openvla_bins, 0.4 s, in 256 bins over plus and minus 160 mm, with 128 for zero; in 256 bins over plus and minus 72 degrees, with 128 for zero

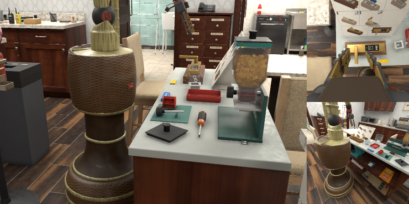R 218 -429 1869, 38 89 23, -19 33 -93, 55. Base. Camera 1241, 0 -94 -33

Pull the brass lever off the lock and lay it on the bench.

128 148 135 128 128 128 106 128 128 128
